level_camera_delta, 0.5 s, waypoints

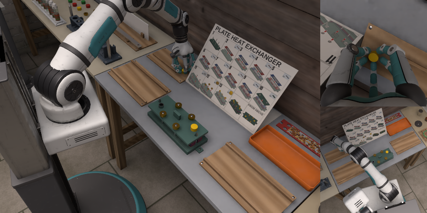R 137 859 1113, 16 97 -20, -11 22 97, 33, tips 0 -25 146, 23 -8 147, 14 19 146, -14 19 147, -24 -8 146. Base. Camera 886, 1 71 70, 100 -2 0

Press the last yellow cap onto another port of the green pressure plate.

R500500500500500500476t500508499i491503498m496494499r506491498l508502499 B500500500
